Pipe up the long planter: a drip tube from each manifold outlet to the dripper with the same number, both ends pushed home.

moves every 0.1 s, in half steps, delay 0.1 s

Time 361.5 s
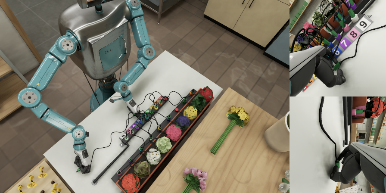C561 R423773290454574451573500431011t517528606i517565607m506544574e375695358 L497774375507600501427504568011t517472607i518434608m506457574e513719454

L500502500502500502500
Ri500500501
Rt502500501
Rt501502501i500498501 Lt500497500i500503500
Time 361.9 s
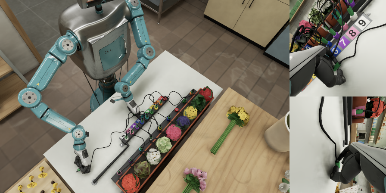C561 R423773290454574451573500432011t517528606i517565607m506544574e375695358 L496774375504600504427500568011t517472607i518434608m506457575e513718454

Rt501505500i501495500 Lt500495500i500505500
Li500505500
Ri501495500 Li500505500
Ri500495500 Li500505500
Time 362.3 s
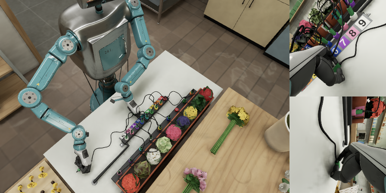C561 R424773290454574451573499432006t517532606i518562608m506544574e375695358 L497774375504600504427500568005t517467607i518438608m506457575e513718454

Rt500502500i500495500 Lt500502500i500501500
Rt500502500i500495500 Lt501495497i501507497m500500498
Rt501501499i501497498 Lt502488494i503513493m500500497
Rt501507496i502491495m500500497 Lt502483491i503516490m500500497
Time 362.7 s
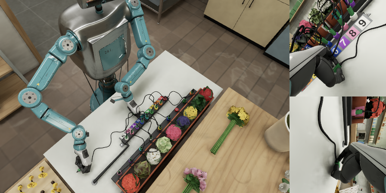C561 R424773290454574451573499432003t517533607i518560608m506544574e375695358 L497774375504600504427500568003t517467606i518442608m506457574e513718454

Rt502513492i503486491 Lt502484491i503516490m500500497
Rt502514492i503485491m500500497 Lt502485492i501514491m500500497
Rt502515492i503485492m500500497 Lt502488494i501512494m500500497
R498502502m500500497 L500500500t502489495i502511495m500500497
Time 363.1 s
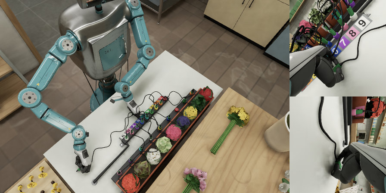C561 R424774290454574451573499432001t518535605i519558606m506544571e375695358 L496774375504600503427500568001t517466606i519443607m506457570e513718454

R498492502m500500497 L497490504t502490495i502510495m500500497
R498482500m500500497 L493480507t501493497i500508497m500499498
R500472498t501513494i503487493m500500497 L488474510
R502470500t500509496i502490495m500500497 L486472510
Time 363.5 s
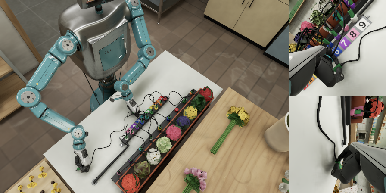C561 R423771290454574451573500432001t518535605i518558607m506544567e374694358 L496771376504600504427500568001t517465606i520443608m506456566e514718454

R500472500t500505498i501494497m500500497 L488472510t501491496i501509495m500500501
R498476500m500500497 L489474508i502510494
R500484500t500506497m500501498 L493484505t502490495i502511494
hold
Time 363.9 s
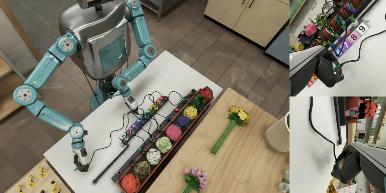C561 R423766290454574451573500432001t518534606i518558607m506544563e372692358 L493766378504600503427501568001t517465606i519443609m506456567e515717454

Lt502489494i501512493m500500499
hold
Lt502487494i502513492
R500498500t501508496i502492496
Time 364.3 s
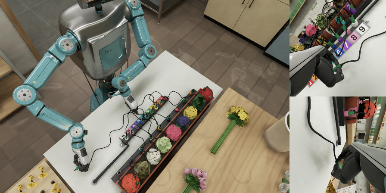C561 R424765290454574451573500432002t518534606i518558607m506545563e372691358 L493766378504600504427500568001t518466606i519443609m506456566e515717454

R500484500t501510495i502490495 Lt502486493m500500499
R500474500t501511494i502490494 Lt502485492i503514491
R500480500t501512494i502488494 L500500502
Lt502484491i503515490m500499499
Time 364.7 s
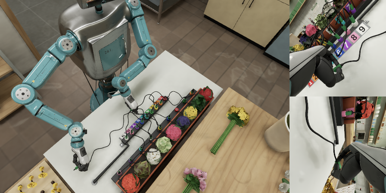C561 R424762290454574451573500432002t518534606i519557607m506545563e371690359 L493766378504600504427500568001t518466607i518443609m506456566e515717454

hold
Lt502483490i503516489m500499498
hold
hold
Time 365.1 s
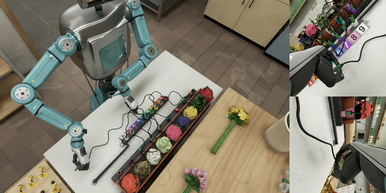C561 R424761290454574451573500432001t517535606i524556608m506545563e370690359 L493766379504600504427500568001t517466607i519443609m506455564e515717454

Lt502482489i503517488
hold
hold
hold
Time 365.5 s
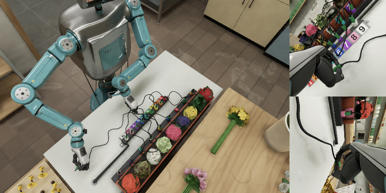C561 R424761290454574451573500432001t517535606i524556608m506545563e370690359 L493766379504600504427500568001t517466607i519443609m506455563e515717454

Rt503512494i497489493
hold
R500504500
R500514500
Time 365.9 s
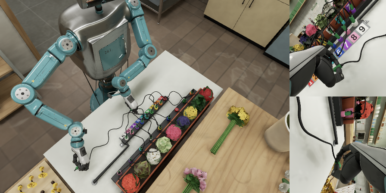C561 R424761290454574451573500432001t518535606i522557608m506545563e370690359 L493766379504600504427500568001t517465607i519443609m506455563e515717454

R500522500
R500526500
R500528500
R500526500t503512494
